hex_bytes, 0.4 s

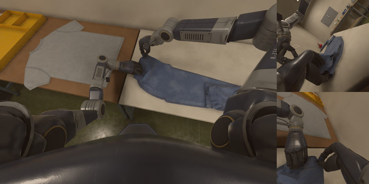R 37 492 474, 0 100 0, -68 0 74, 0, tips 16 37 125, 22 52 126, 9 52 127, -12 47 122, -28 49 109. L -5 607 407, 62 77 14, -77 57 27, 38, tips 14 -19 124, 21 -72 125, 4 -72 125, -12 -73 122, -27 -75 109. Base. Head 0 66. Camera 1458, 0 91 40, 100 0 0

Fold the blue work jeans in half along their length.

800800800800800800FFF8008008008008008008008008008008008008008008008107E084F800800800BA58007CA8007FF84780080184F80080085B80080083F800800800800800800
